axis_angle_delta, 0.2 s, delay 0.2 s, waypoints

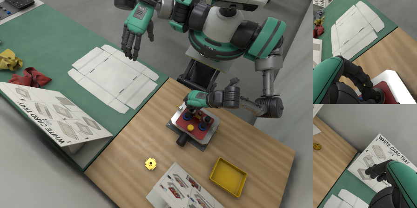R 463 -179 359, 0 0 -100, 100 0 0, 96, tips 15 -12 123, 21 106 124, 4 106 125, -13 107 122, -28 104 102. L 439 74 130, 0 0 -100, 7 100 0, 18, tips 14 -27 124, 24 -59 126, 6 -60 125, -10 -42 57, -22 -41 51. Base. Camera 833 103 766, -42 -24 -87, -54 84 3

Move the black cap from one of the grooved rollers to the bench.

right position: 0.0 0.0 0.0
left position: -2.9 -6.6 1.0; rotation: 0.40 0.14 0.91 0.9; gripper: 0.3; thumb: 0.4 -2.5 -0.8; index: -0.3 1.4 -0.5; middle: 0.0 1.0 -0.4; ring: -0.1 -0.1 -0.1; little: 0.0 0.0 0.0
base: 0.0 0.0 0.0
